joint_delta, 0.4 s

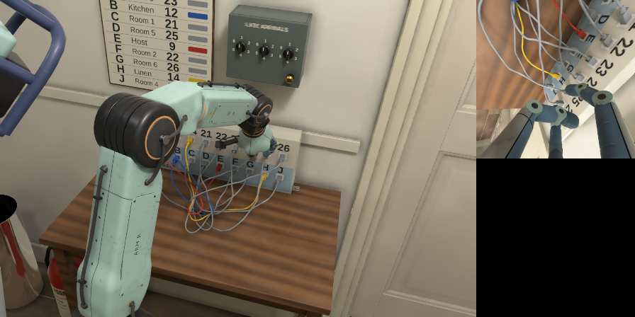R joints 20 2 97 19 42 -29, 543 -138 189, 49 -1 -87, 87 -1 49, 36, tips 0 25 111, 23 14 146, -23 13 146. Torso joints 83. Base. Camera -409 -289 843, 80 17 -57, 24 -97 6

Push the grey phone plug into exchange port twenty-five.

R495341643489516516501t500500499i500501499m499501500 B500500500
